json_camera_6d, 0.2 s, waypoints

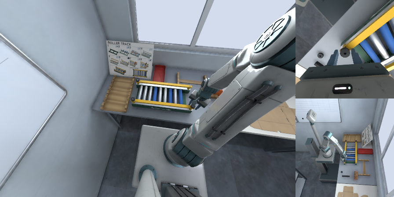R 323 51 696, 1 52 85, -71 -60 37, 42. Base. Camera 731, 0 -52 -85
{"arm": {"position": [0.323, 0.051, 0.696], "rotation": [-0.702, 0.611, -0.366, -0.713, -0.597, 0.369], "gripper": 0.042}, "base": [0.000, 0.000, 0.000]}

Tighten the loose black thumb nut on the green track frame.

{"arm": {"position": [0.322, 0.051, 0.696], "rotation": [-0.702, 0.611, -0.367, -0.713, -0.596, 0.369], "gripper": 0.000}, "base": [0.000, 0.000, 0.000]}
